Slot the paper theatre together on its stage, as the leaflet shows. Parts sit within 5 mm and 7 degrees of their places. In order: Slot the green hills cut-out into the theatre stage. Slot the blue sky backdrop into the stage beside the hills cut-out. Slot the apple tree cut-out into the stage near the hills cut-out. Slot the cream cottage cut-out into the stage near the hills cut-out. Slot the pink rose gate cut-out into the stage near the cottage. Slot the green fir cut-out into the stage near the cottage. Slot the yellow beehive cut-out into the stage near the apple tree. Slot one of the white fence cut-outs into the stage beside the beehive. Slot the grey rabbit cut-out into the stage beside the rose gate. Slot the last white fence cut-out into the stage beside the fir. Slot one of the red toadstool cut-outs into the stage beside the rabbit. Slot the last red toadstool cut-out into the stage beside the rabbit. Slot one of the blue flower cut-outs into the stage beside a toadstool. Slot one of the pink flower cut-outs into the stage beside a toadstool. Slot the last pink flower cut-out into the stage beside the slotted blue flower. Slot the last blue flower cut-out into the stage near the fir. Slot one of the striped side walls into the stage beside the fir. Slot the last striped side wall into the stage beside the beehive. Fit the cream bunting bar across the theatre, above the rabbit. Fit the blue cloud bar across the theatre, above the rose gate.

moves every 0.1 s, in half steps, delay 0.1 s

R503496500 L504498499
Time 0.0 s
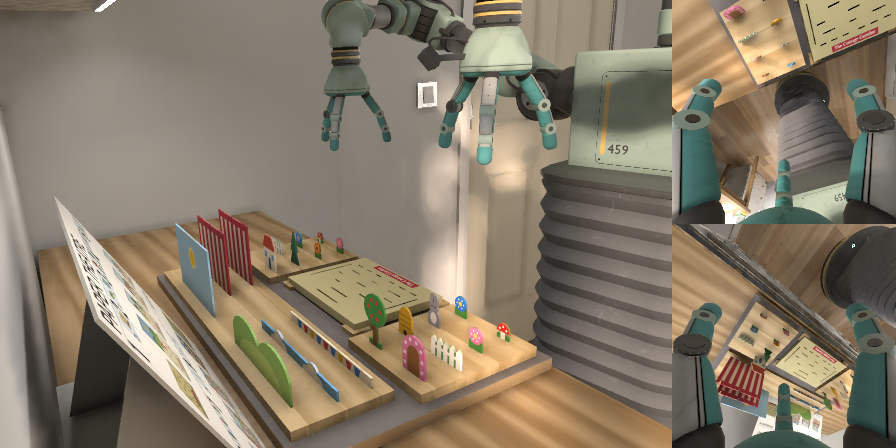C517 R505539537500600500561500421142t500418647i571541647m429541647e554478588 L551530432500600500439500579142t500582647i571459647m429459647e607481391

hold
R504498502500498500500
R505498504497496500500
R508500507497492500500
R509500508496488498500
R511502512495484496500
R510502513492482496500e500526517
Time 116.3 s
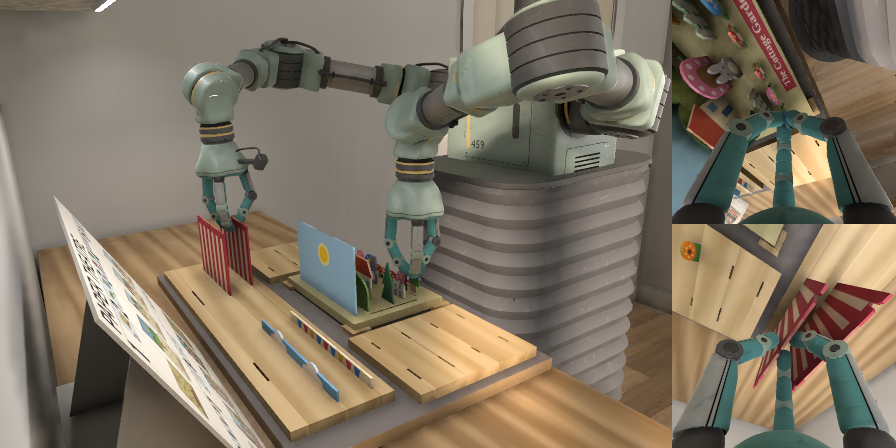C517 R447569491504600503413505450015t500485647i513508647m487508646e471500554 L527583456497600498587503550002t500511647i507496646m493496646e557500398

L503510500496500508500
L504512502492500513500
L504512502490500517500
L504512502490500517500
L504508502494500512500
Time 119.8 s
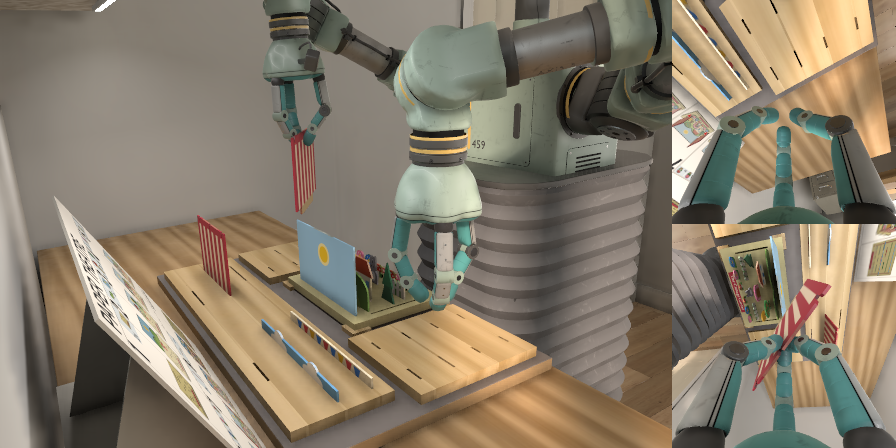C517 R487527463504600500403504522000t500490646i505504645m495504645e486476532 L524564389500600500587500550016t500516647i514492647m486492646e594492382

R572480449498540501500
R577482453498540501500
R582494456498540501500
R582510459500542500500
R575536467499542498500
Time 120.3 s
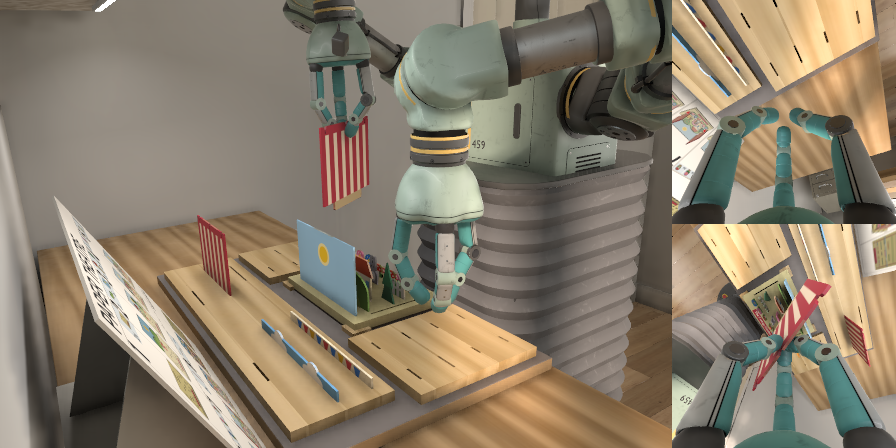C517 R505525450503600498415504553000t500490646i505504645m495504645e493474520 L524564389500600500587500550016t500516647i514492647m486492646e594492382

R564562472499542498500 L500498503
R550586480499540498500
R538602487500540500500
R524608495500536500500e478580474
R516604498500532500500
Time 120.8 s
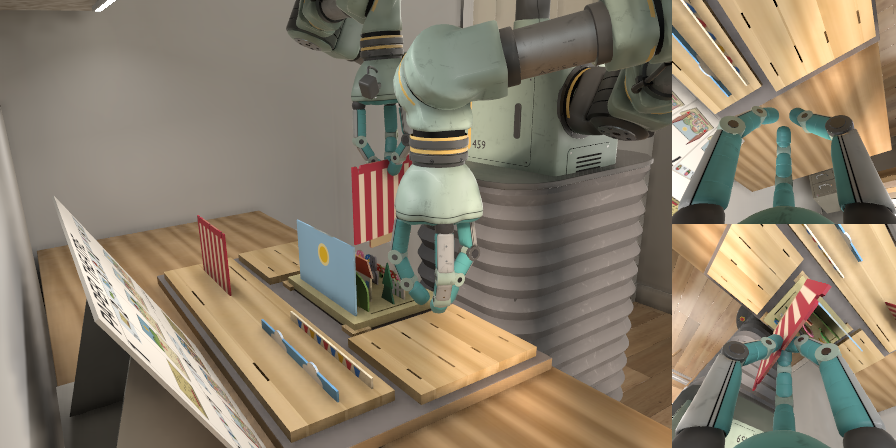C517 R517543444503600497437504578000t500490646i505504645m495504645e491487512 L524564389500600500587500550016t500516647i514492647m486492646e593492382

R508586501500524500500
R505564504498516501500
R502542503498508501500
R502528503
R500514503500502500500
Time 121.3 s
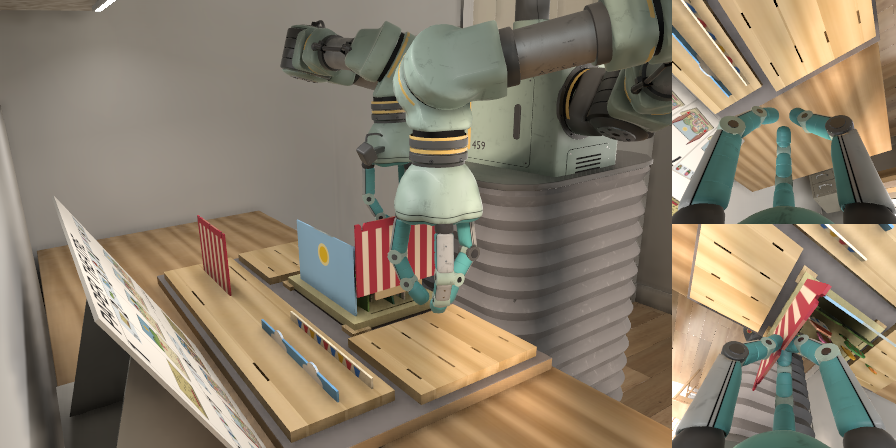C517 R519560444502600497449504586000t500490646i505504645m495504645e488497509 L524564389500600500587500550016t500516647i514492647m486492646e594492382

hold
hold
R502496503
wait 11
R499498506 L501496504
hold
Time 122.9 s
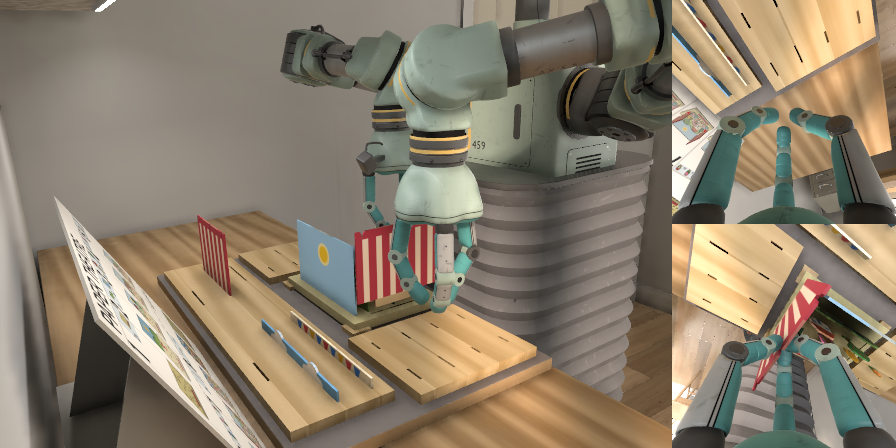C517 R519562444502600497450504586000t500490646i505504645m495504645e488498509 L524564389500600500587500550016t500516647i514492647m486492646e594492382

R499498506 L499496506
hold
hold
hold
R498500507
R494504512
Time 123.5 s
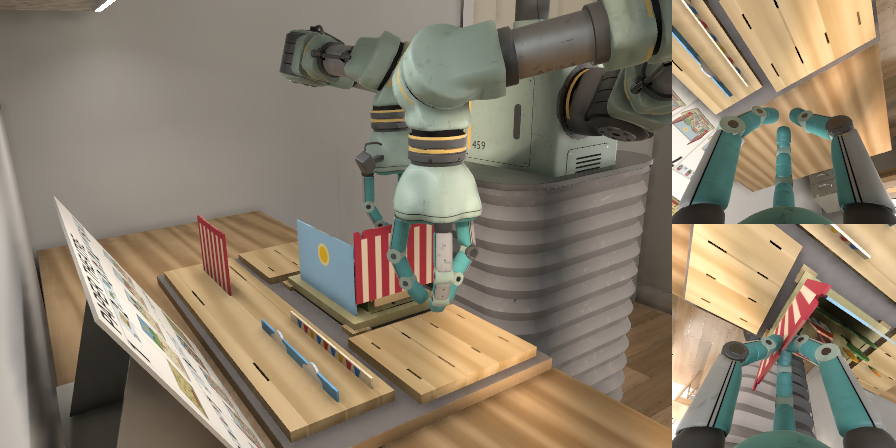C517 R519562444502600497450504586000t500490646i505504645m495504645e488498510 L524564389500600500587500550016t500516647i514492647m486492646e593492382

R492508513
R496508511
R499506508
R501504504
R502504503
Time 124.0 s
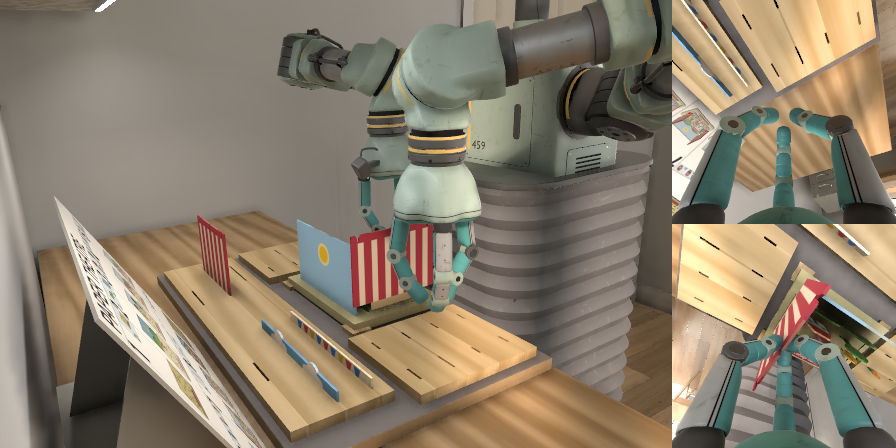C517 R517564446502600497450504586000t500490646i505504645m495504645e486499511 L524564389500600500587500550016t500516647i514492647m486492646e593492382

R502504503
R501506504
R501506504
R500508503
R501508502501498502500
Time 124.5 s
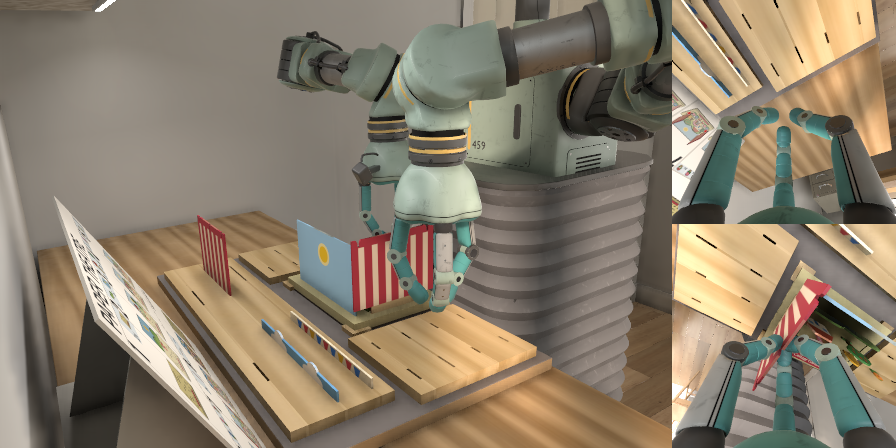C517 R518566446502600497450504586000t500490646i505504645m495504645e486501511 L524564389500600500587500550016t500516647i514492647m486492646e593492382

R501512502
R502512503504500502500
R501508504
hold
hold
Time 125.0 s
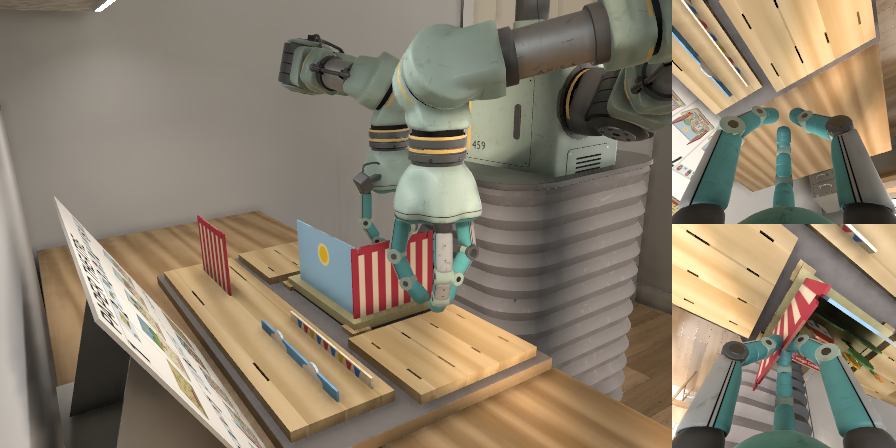C517 R518569446501600499450501586000t500490646i505504645m495504645e487502510 L524564389500600500587500550016t500516647i514492647m486492646e593492382

hold
Rt500509496i490494494m510494494
Rt500501500i499500500m501500500
Rt500499500i501501500m499501500
R501496504t500498500i503501500m498501500
Rt500496499i504501499m496501499
R501494504
R501488504i502501500
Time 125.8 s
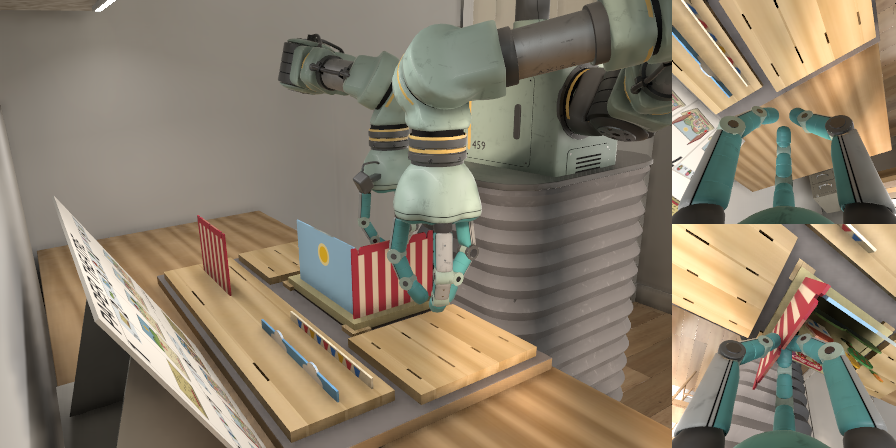C517 R517568446501600499450501586007t500486646i508506645m491506645e487501510 L524564389500600500587500550016t500516647i514492647m486492646e593492382

R501478504i504502501m497502501 L502496503
R501466504m497502501
R498456504498498501500i503501501m497501501
R484452509500492500500i502501501m498501501
R469452518500484500500
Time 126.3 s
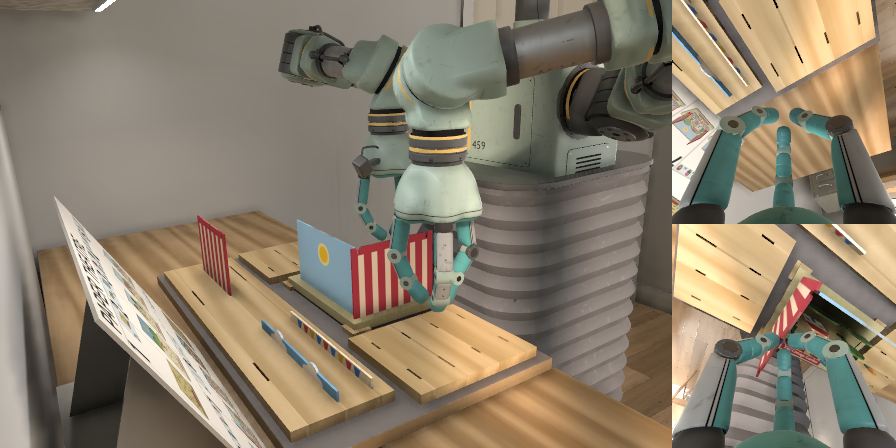C517 R517561447501600499448502585013t500485646i512507646m488507646e487496511 L524564389500600500587500550016t500516647i514492647m486492646e593492382

R438458531501470502500
R415466543501458502500i501500500m499500500
R395476550501448502500
R392482553501440502500
R392486553502432503500
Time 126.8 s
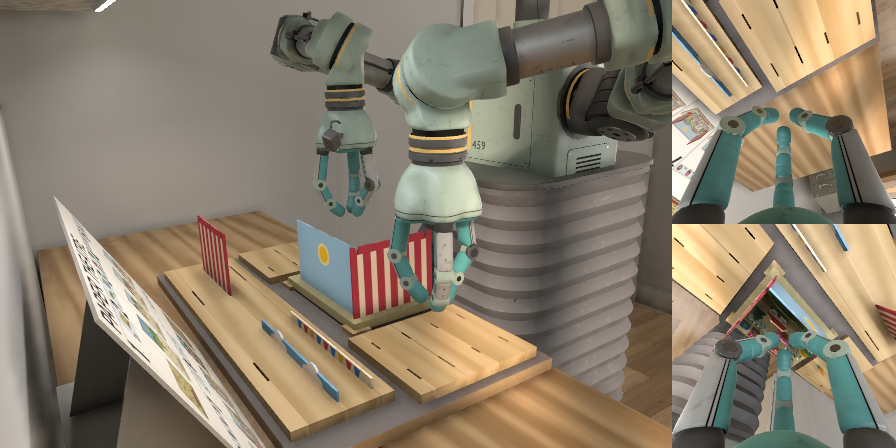C517 R497554456500600500422500563015t500485646i513508646m487508647e482490525 L524564389500600500587500550016t500516647i514492647m486492646e593492382

R394490552502428503500
R394494552502426503500
R393498550501426504500
R391502551501426504500
R391504551499428506500
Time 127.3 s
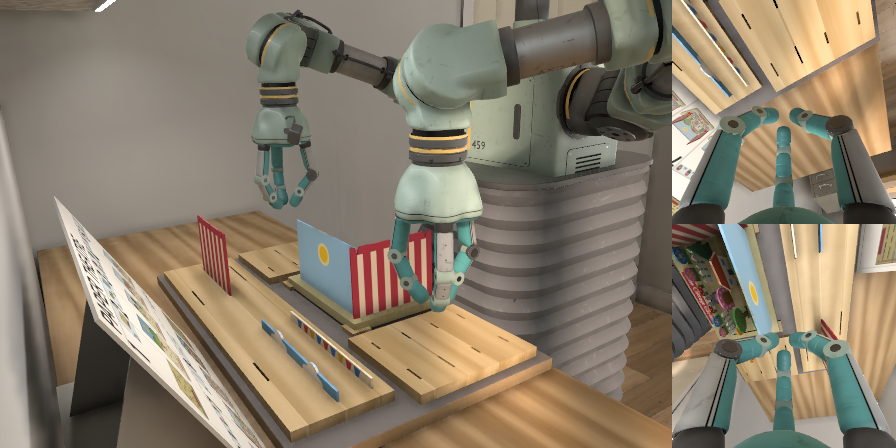C517 R470553467498600500400498508015t500485646i513508646m487508647e478489537 L524564389500600500587500550016t500516647i514492647m486492646e594492382

R392508553499430506500
R394512552499434506500
R398520551501442504500
R405526546500452503500
R429532535500464503500
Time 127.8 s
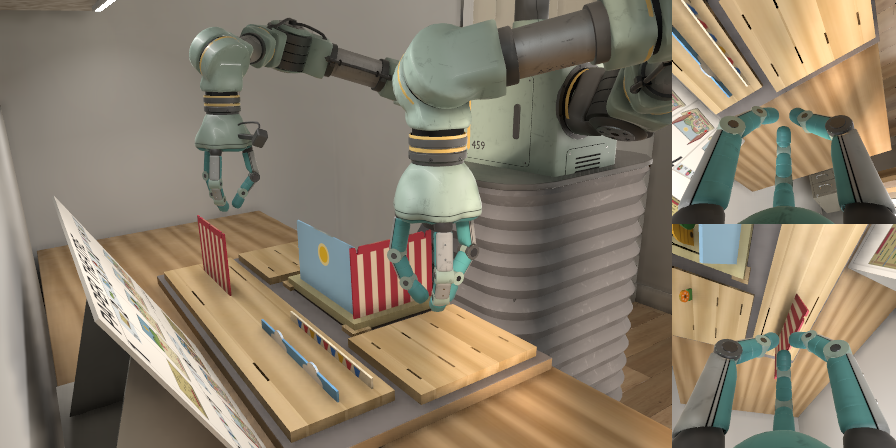C517 R445557478495600498409495459015t500485646i513508646m487508647e475492545 L524564389500600500587500550016t500516647i514492647m486492646e594492382

R455538523500478503500
R483542510
R496542505500496500500
R502534503
R502524503
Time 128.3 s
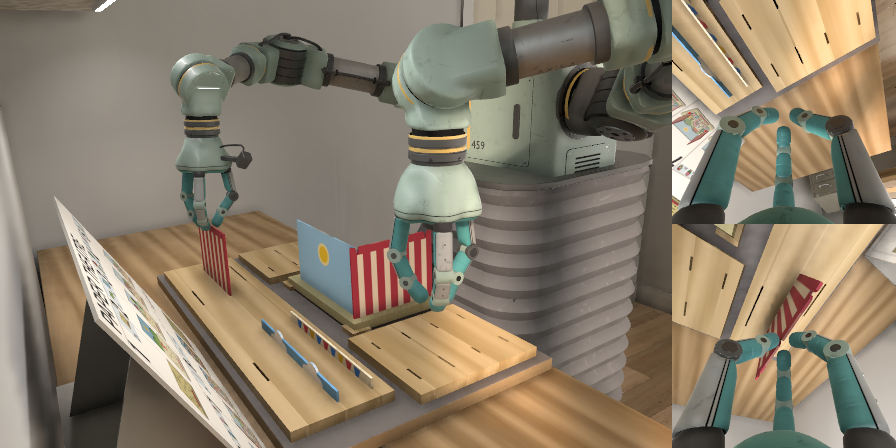C517 R439567481495600497414494450015t500485646i513508646m487508647e473499546 L524564389500600500587500550016t500516647i514492647m486492646e594492382

R501512502
hold
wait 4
R504498502
hold
hold
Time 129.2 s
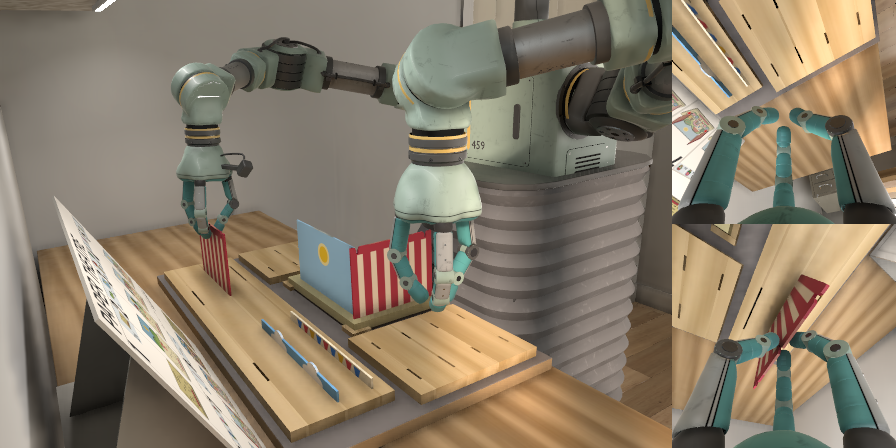C517 R439569481495600497414494450015t500485646i513508646m487508647e472500546 L524564389500600500587500550016t500516647i514492647m486492646e594492382

hold
R504498505t500504500i496498500m504498500 L496500508
R504500505 L488502514
R504500505i496498500m504498500 L477506522
Rt500504501i496497500m505497500 L467510529
Rt500499501i496497500 L452518543e437504519
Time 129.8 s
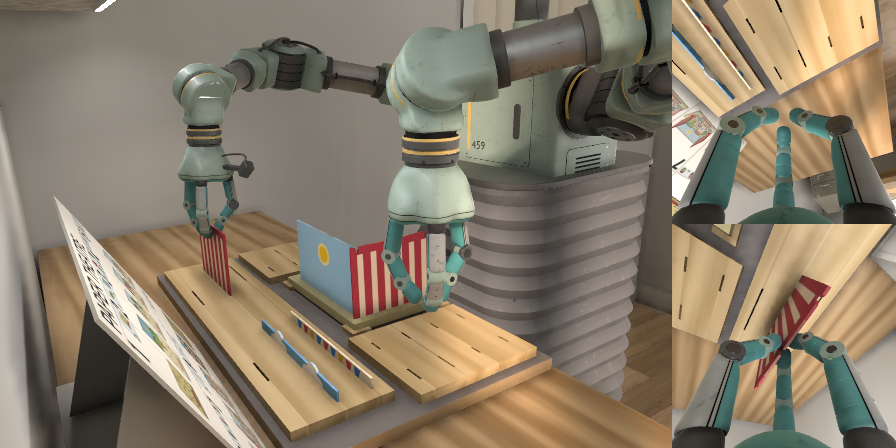C517 R440569481495600497414494450007t500488646i510506647m490506647e472500546 L521565392500600500587500550016t500516647i514492647m486492646e589492383

Rt500499500i495497500m500499500 L438526554
R502492503i495497499 L428534564500500500500
R502484503t500509497i492495495m509495495 L421540569
R501474502t500516493i485491489m517490489 L420546570
R501466502t500520490i480488484m523487484 L422548566
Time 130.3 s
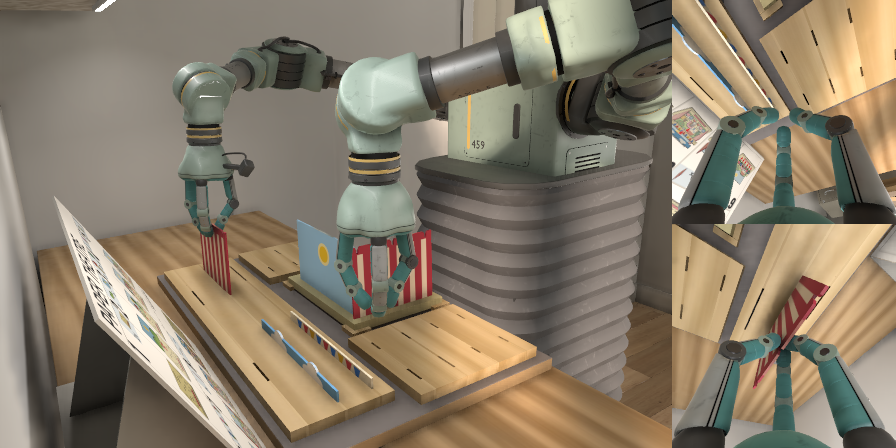C517 R439568481495600497414494450001t500489647i505504647m493504646e473499547 L504573405500600500587500550016t500516647i514492647m486492646e569496391

R504452502500504500500i482488485m519488486 L433554557
R505442504500508500500t500518490i482487485m519487486 L446558545
R515434506500520500500i482488485m520488485 L469556528
R527436512502530499500m520488485 L487546512
R539450519502538499500 L500532503
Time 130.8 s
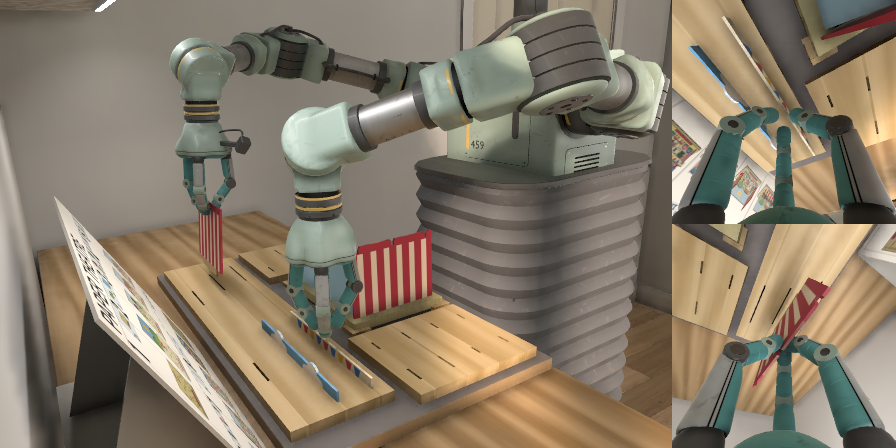C517 R440556482495600498410495458000t500490647i505504646m495504646e475491548 L491587415500600500587500550016t500516647i514492647m486492646e556506398

R547470523500540497500 L503522500
R549488526500540497500 L503510500
R548498524500540497500
R547502523500542497500
R546504521500542497500
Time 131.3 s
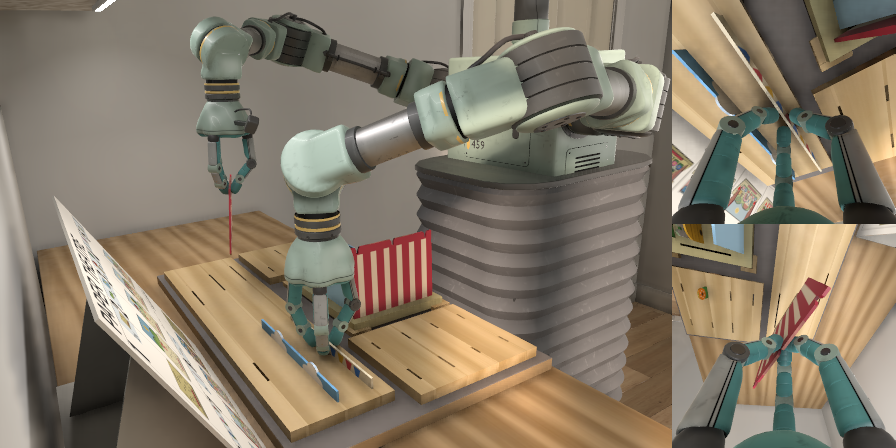C517 R451551487496600500401496489000t500490647i505504646m495504646e475488555 L491591416500600500587500550016t500516647i514492647m486492646e555508398

R546504521500540497500
R544502519499540496500
R544498515499540496500
R546498511499540496500
R548498507500540497500e495512506
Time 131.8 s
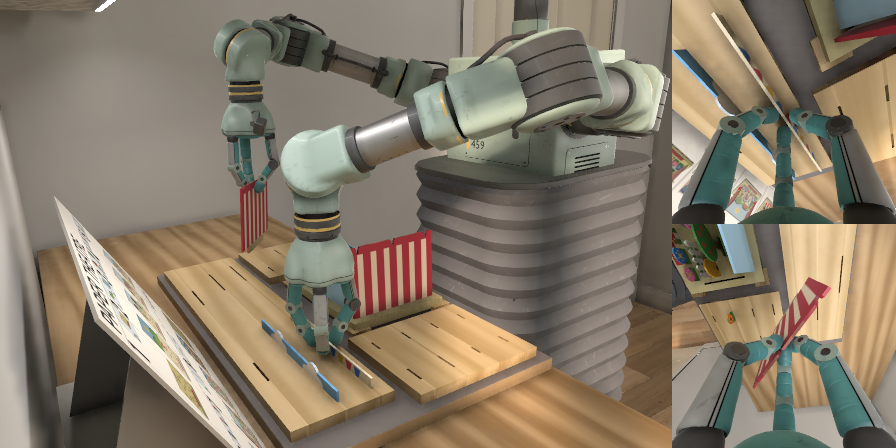C517 R461552491499600500402499522000t500490647i505504646m495504646e475488561 L491591416500600500587500550016t500516647i514492647m486492646e555508398

R547498503500540497500
R547500500500540497500
R547502500498542497500
R550506500498542497500
R550506500498540497500
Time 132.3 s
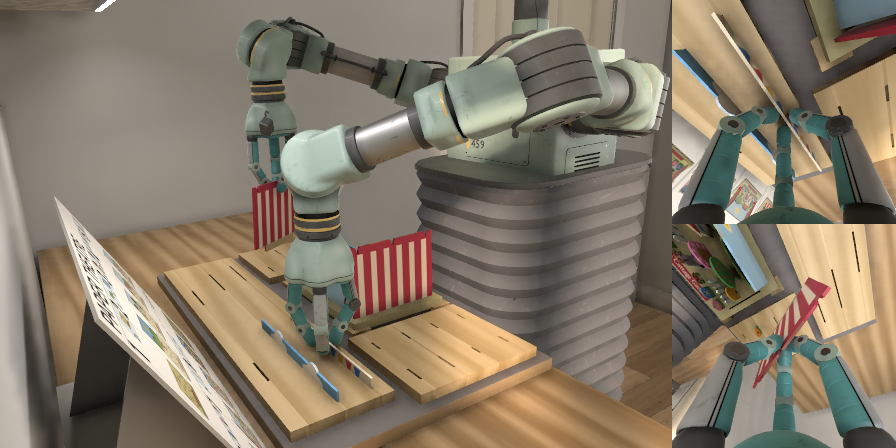C517 R472553491501600499415501553000t500490647i505504646m495504646e474490563 L491591415500600500587500550016t500516647i514492647m486492646e555508398

R553508498499540498500
R556510498499540498500
R560514497499540498500
R560516497498540497500
R556518498499534498500
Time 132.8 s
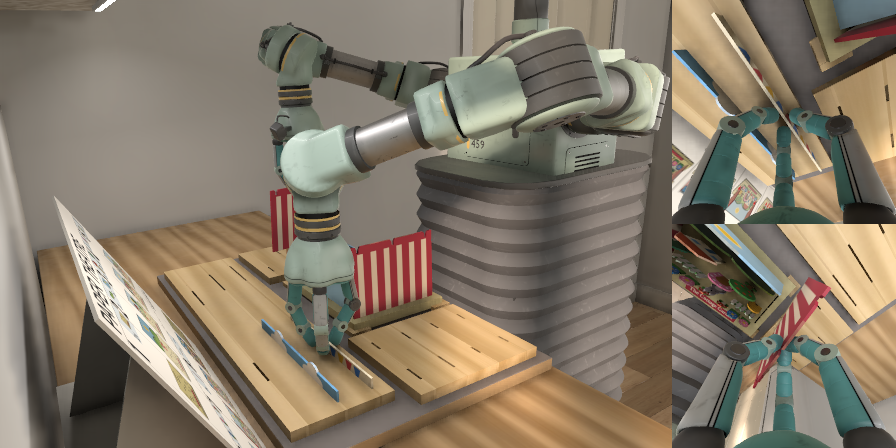C517 R484556491502600498437503578000t500490647i505504646m495504646e473494562 L491591415500600500587500550016t500516647i514492647m486492646e555508398

R546520498499526498500
R530520500499514498500
R513516500
R504510502500502500500
hold
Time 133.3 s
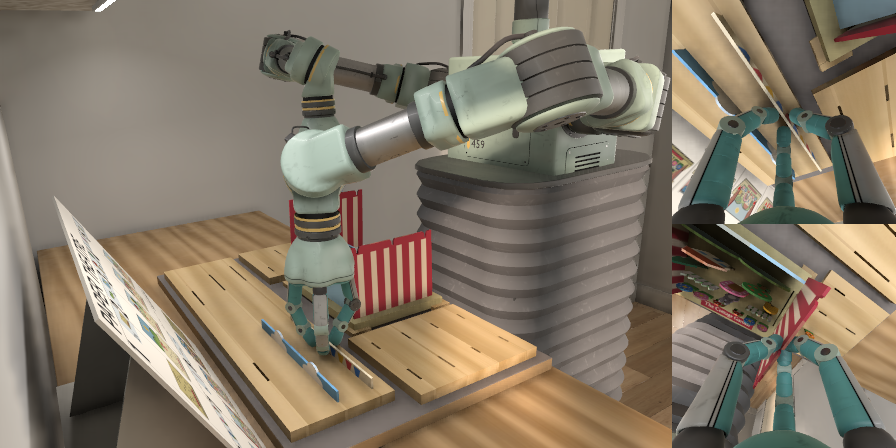C517 R492561491503600496450505586000t500490647i505504646m495504646e472497560 L491591415500600500587500550016t500516647i514492647m486492646e555508398

hold
hold
hold
R503496500498500501500
hold
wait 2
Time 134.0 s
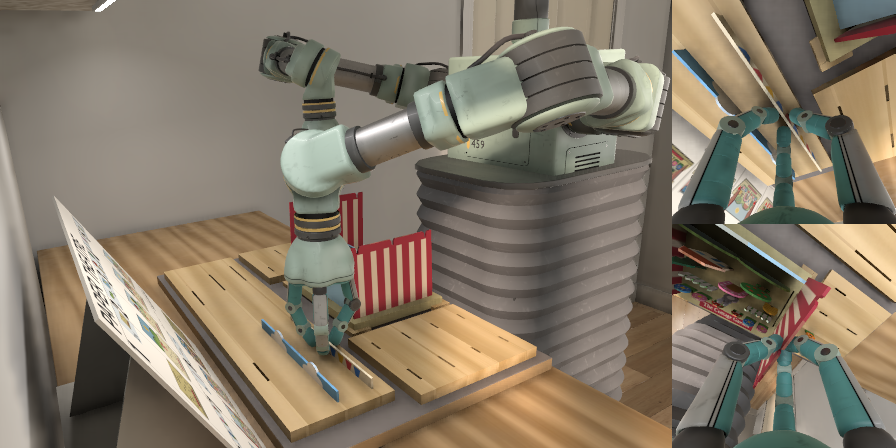C517 R492561491502600496450505586000t500490647i505504646m495504646e472497560 L491591415500600500587500550016t500516647i514492647m486492646e555508398

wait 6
L504498499
hold
hold
hold
R506504498
R509508496500498500500
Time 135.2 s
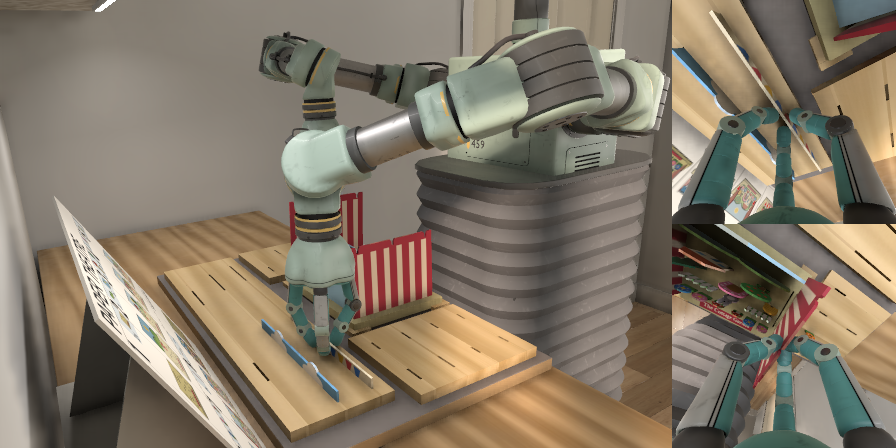C517 R492561491502600496450505586000t500490647i505504646m495504646e472497560 L491591415500600500587500550016t500516647i514492647m486492646e556508398

R511510494
R506508495
R506506498
R503506500
R503506500
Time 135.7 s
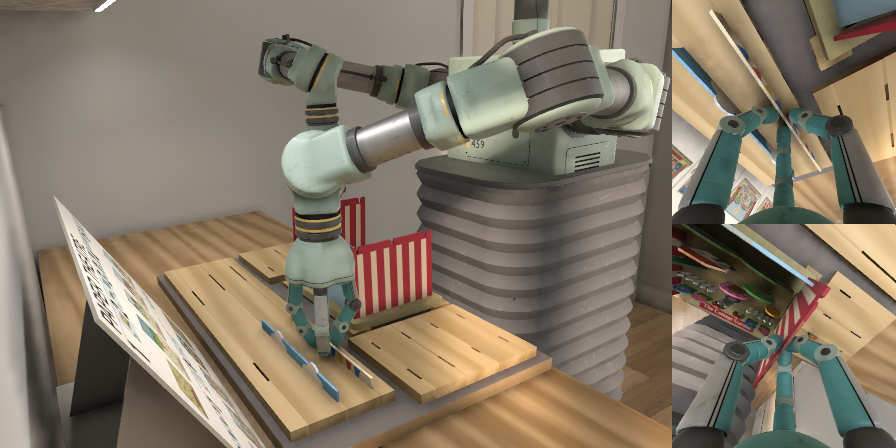C517 R493564490502600496449504586000t500490647i505504646m495504646e471499559 L491591415500600500587500550016t500516647i514492647m486492646e556508398

R501506502
R502506503
R502506503
R502506499503500500500
R500508497506500498500
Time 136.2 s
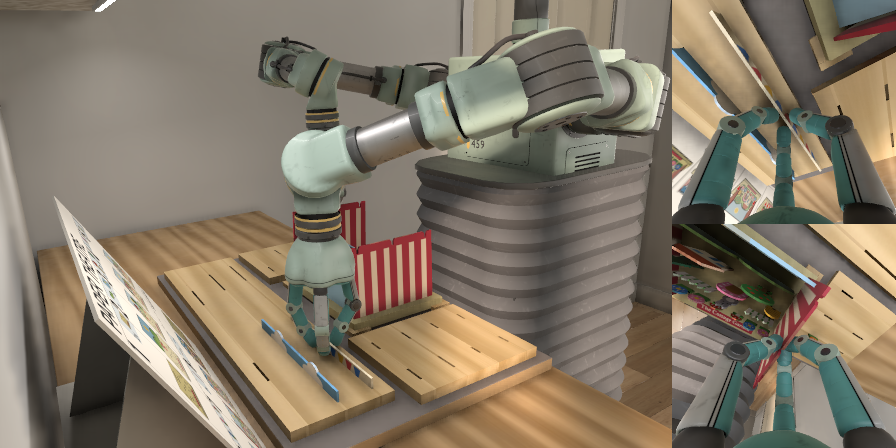C517 R493566490502600496449505586000t500490647i505504646m495504646e471500558 L491591415500600500587500550016t500516647i514492647m486492646e556508398

R498512497506500498500
R499512498506500498500
R500508500
hold
hold
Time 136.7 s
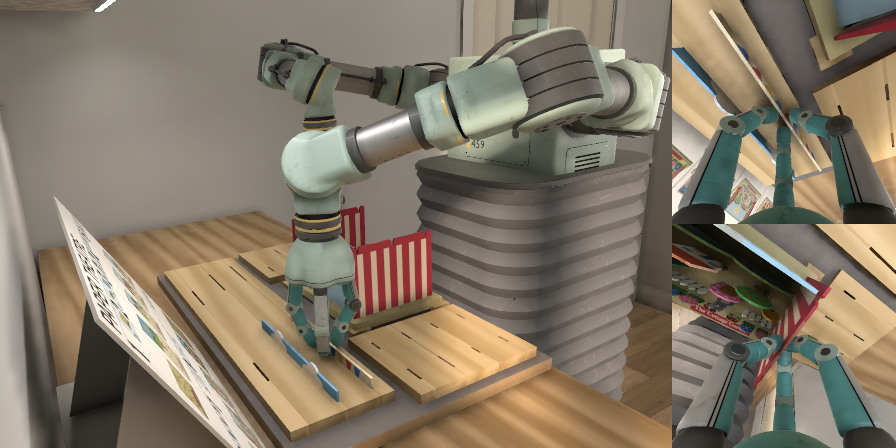C517 R493568489504600500449502586000t500490647i505504646m495504646e471501556 L491591415500600500587500550016t500516647i514492647m486492646e556508398

Rt500509495i490494493m511494493 L502500503t500494500i495503500m504503500
R501498502t500499500i499500500m501500500
Rt500498500i501501500m499501500 L502500503t500494500i494503500m504503500
Rt500498500i502501500m498501500 Lt500494500i494503499m504503500
Rt500497499i503501499m497501499 Lt500500499i499501499m505503500
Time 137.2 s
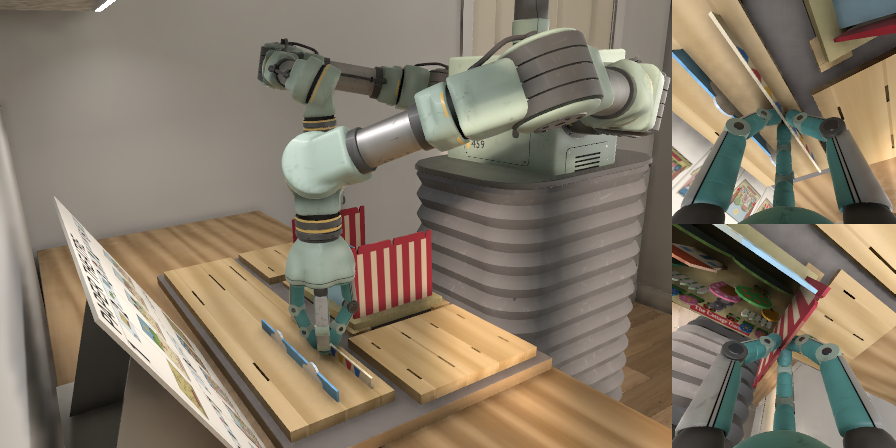C517 R492568489504600500449501586004t500488647i507505646m493505646e471501556 L491591416500600500587500550006t500510648i509494648m490494647e555508398

R501496502t500496500i505502500m495502500 Lt500500499
R502490503498500501500i505502500m495502500 L503492500t500498499i498502499
R502480503t500499500m496502501 L503484500t500490497i492505496m506504496
R502470503498500504500 L502476503t500486494i486509492m511507492
R502460503i502501501 L502470503t500483491i483511488m515510488
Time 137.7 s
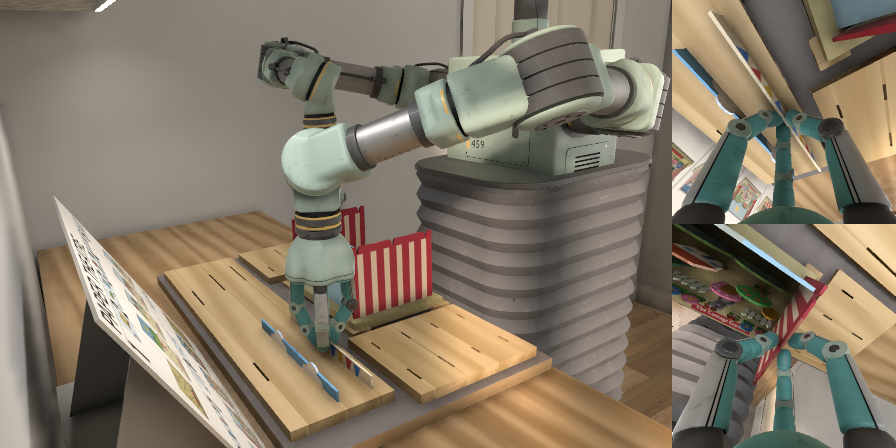C517 R492566489503600500449502586014t500484647i512507646m488507646e471499557 L491589415500600500587500550002t500509647i507495647m493495647e556507398

R499456508 L501460502i484511489m515511489
R492458519500500503500 L503448500
R476462545 L504434505t500486492i485511490m514511490
R466468568m499500500 L506420511
R460478580501500502500 L512408533
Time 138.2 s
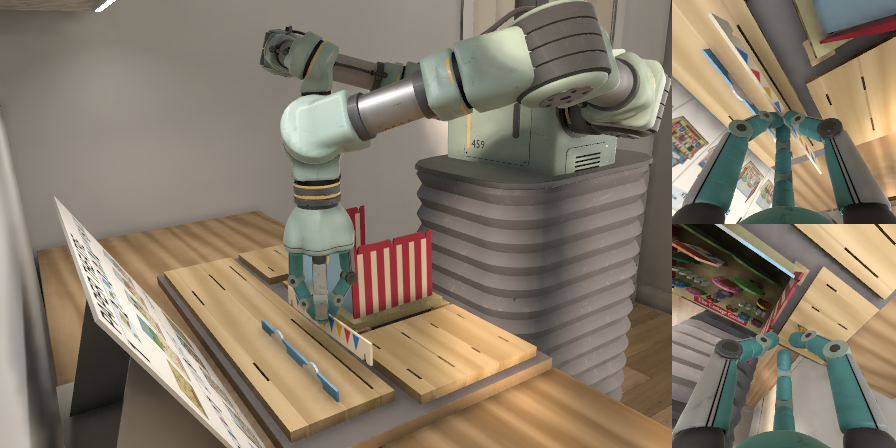C517 R488557496501600499449501586015t500484647i513508647m487507647e473493566 L491577416500600500587500550000t500509647i506495646m494495646e558499398

R462488576 L517404557
R470494560 L526410578
R478496544 L531422589
R486496528 L538436599i486512490m513511490
R492496519 L544446602502500499500
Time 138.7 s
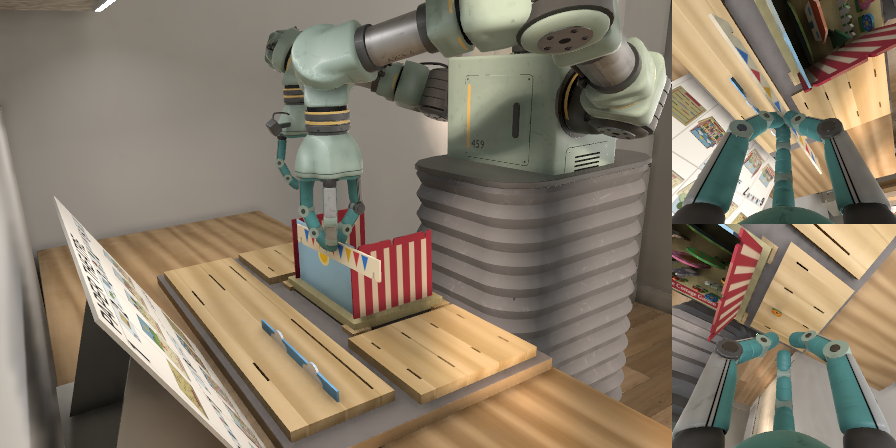C517 R481556510500600499449501586015t500484647i513508647m487508647e475494580 L497557434499600500587501550000t500509647i506495646m494495646e559485403

L552462603
R501498504 L559476606
R503498500 L564490607
L566496605
L564500599
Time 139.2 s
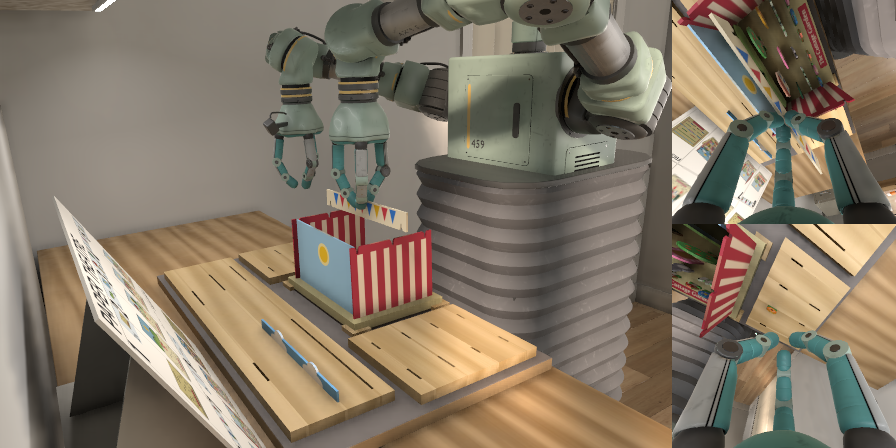C517 R480555511500600500449500586015t500484647i513508647m487507647e475494581 L510552459500600500587500550000t500509647i506495646m494495646e557479409

L557502590
L545506571t500485492i487512490m513512490
L533508551
L519512526
L510514510
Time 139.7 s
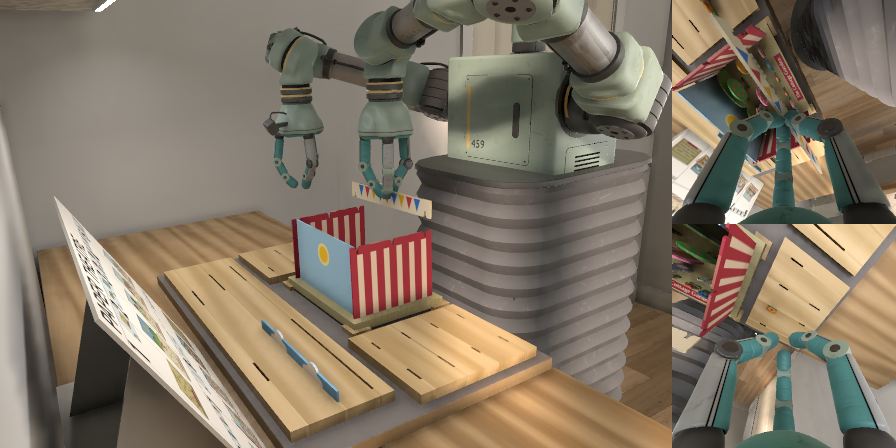C517 R480555511500600500449500586015t500484647i513508647m487507647e475494581 L519555475500600500587500550000t500509647i506496646m494496646e552479415

L506510501
hold
hold
L503498500
hold
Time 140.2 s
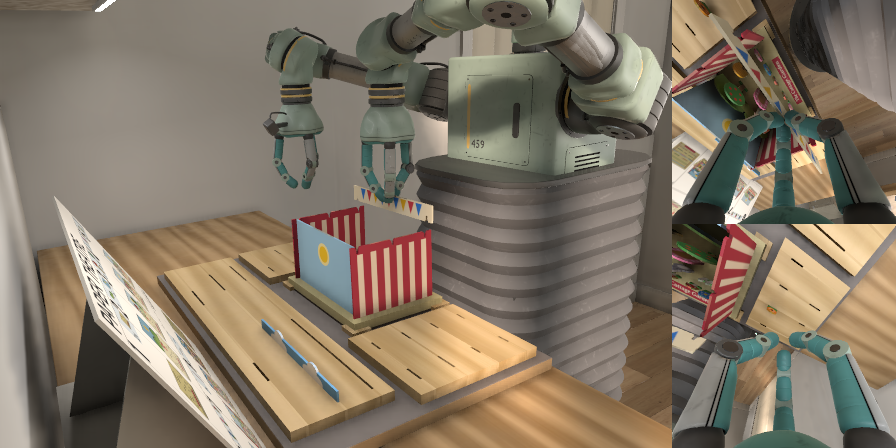C517 R480555511500600500449500586015t500484647i513508647m487507647e475494581 L519556475500600500587500550000t500509647i506496646m494496646e551480415

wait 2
Li488513490m512513490
L503498498
R505498496
L503498498
hold
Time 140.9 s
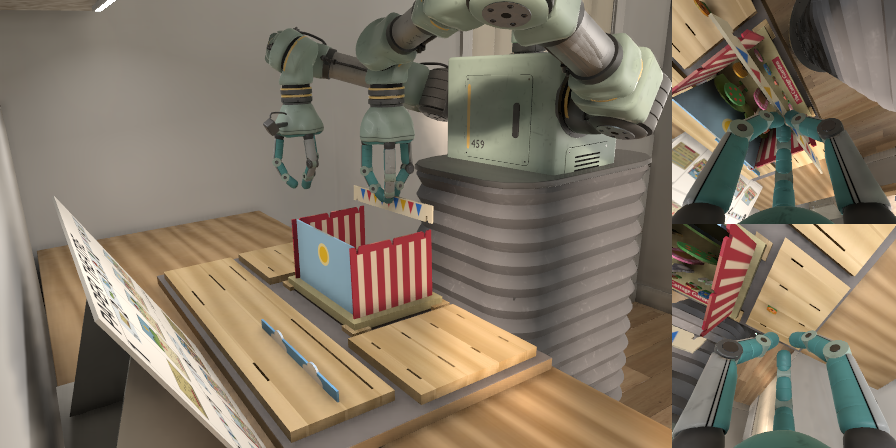C517 R480556511500600500449500586015t500484647i513508647m487507647e475494581 L519556475500600500587500550000t500509647i506496646m493496646e551480415

L503498498
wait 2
L503502500
L500506500500502500500
L500510500497502500500t500484491i489512491m511512491
L500510500496502498500
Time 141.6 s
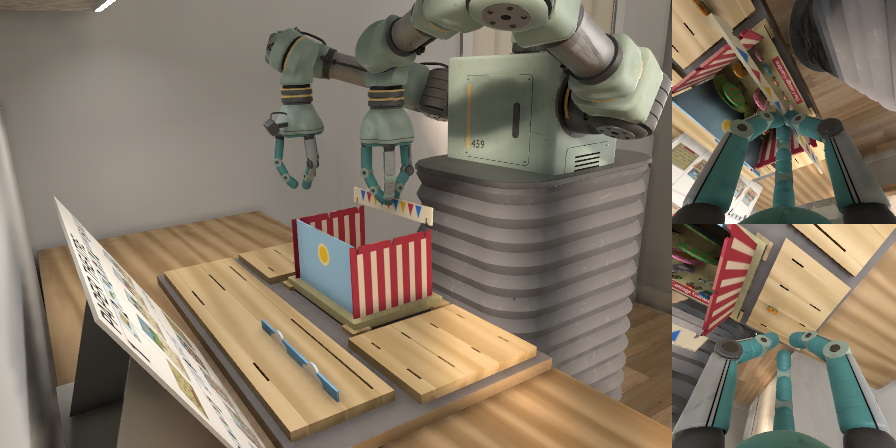C517 R480556511500600500449500586015t500484647i513508647m487507647e475494581 L519557475500600499587500549000t500509647i506496646m493496646e550480415

L503510500496500498500
L503512500
L504512499
L504510499
L504508499
